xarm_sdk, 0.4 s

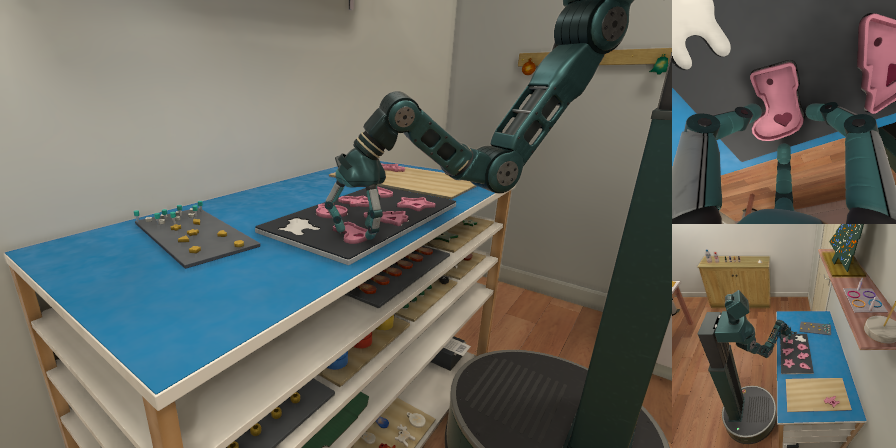R 358 407 818, 0 0 -100, -80 -60 0, 61, tips 0 -39 152, 33 19 153, -34 20 153. Base. Camera -126 1043 1115, 61 -71 -34, -76 -65 -1
arm.set_servo_cartesian([357.6, 407.2, 818.0, 180.0, 0.3, -52.9])
arm.set_gripper_position(351)
arm.move_thumb(0.0, -39.0, 152.3)
arm.move_index(33.2, 19.2, 152.5)
arm.move_middle(-33.8, 19.5, 152.7)
base.move(0.0, 0.0, 0.0)

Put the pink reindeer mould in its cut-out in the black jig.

arm.set_servo_cartesian([376.3, 370.8, 842.5, 179.8, 0.0, -57.9])
arm.set_gripper_position(543)
arm.move_thumb(0.0, -55.8, 152.3)
arm.move_index(47.7, 28.0, 152.5)
arm.move_middle(-48.3, 27.3, 152.7)
